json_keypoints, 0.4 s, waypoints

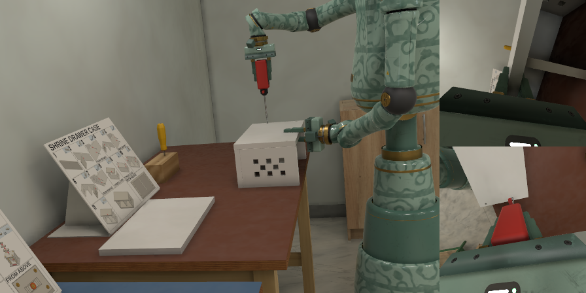R 447 -261 1124, -1 -1 -100, 100 -7 -1, 42. L 363 -52 939, 94 -35 0, 0 0 -100, 17. Base. Camera 298 1729 1297, 17 -96 -21, -98 -15 -11
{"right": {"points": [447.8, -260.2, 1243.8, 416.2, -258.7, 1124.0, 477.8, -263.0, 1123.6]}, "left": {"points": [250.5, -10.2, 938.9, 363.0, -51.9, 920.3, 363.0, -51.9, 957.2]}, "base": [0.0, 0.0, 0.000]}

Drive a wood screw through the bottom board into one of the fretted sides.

{"right": {"points": [447.9, -259.9, 1244.2, 421.8, -259.3, 1124.2, 473.3, -262.6, 1124.1]}, "left": {"points": [250.6, -10.5, 938.0, 363.0, -51.8, 925.8, 363.4, -51.9, 945.8]}, "base": [0.0, -0.1, 0.000]}
